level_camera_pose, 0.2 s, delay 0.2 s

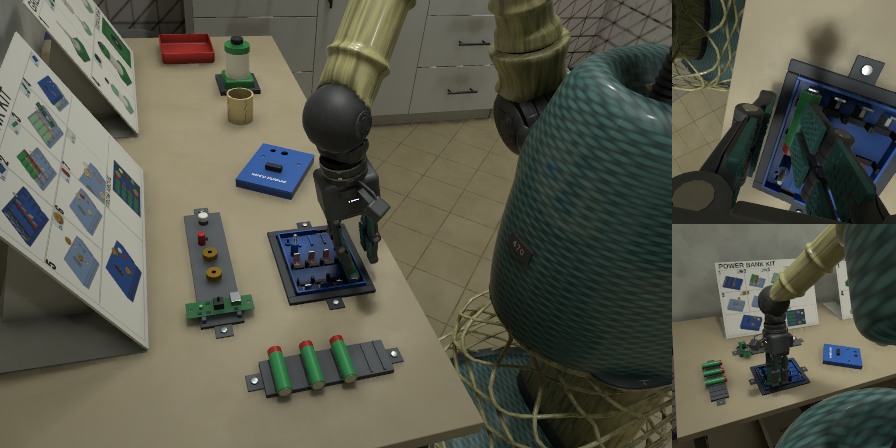R 83 562 653, 22 97 6, -93 23 -28, 27. Camera 609, 6 62 78, 100 -9 0
R521641413522597506407523472027

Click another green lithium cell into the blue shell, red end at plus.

R521635409520598506407521471027
